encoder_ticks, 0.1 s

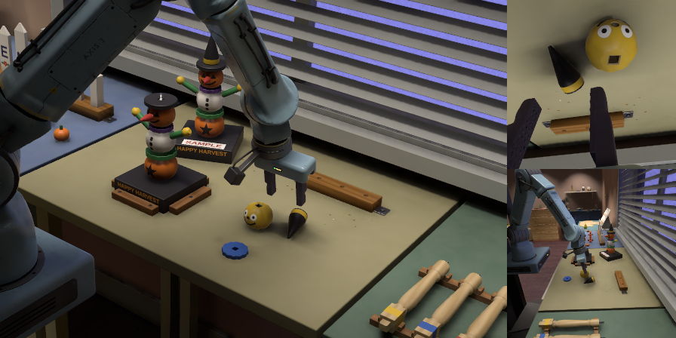R joints 42 37 15 113 -12 24 -34, 506 -231 84, 21 2 -98, -5 100 1, 50. Torso joints 485. Camera -616 -949 817, 73 50 -46, 58 -81 5
2521,2471,2222,3336,1914,2319,1661,50,485

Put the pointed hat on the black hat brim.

2633,2519,2323,3336,1896,2264,1538,50,485
